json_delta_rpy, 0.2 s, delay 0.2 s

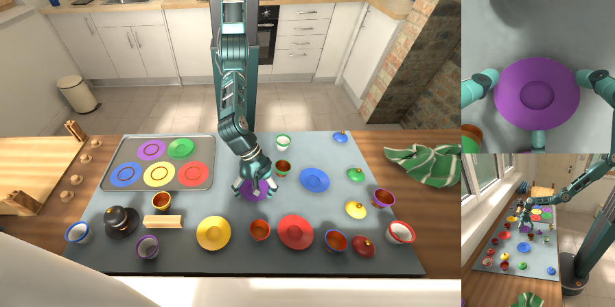R 577 51 35, 0 0 -100, -52 -85 0, 94, tips 0 -57 153, 47 27 153, -47 27 153. Base. Camera 947 -1 628, -66 -3 -75, -1 100 -4

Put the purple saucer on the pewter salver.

{"arm": {"position": {"x": -4.0, "y": -8.0, "z": 17.6}, "rotation": {"roll": 0.0, "pitch": 0.0, "yaw": -1.0}, "grip": 0.54}}
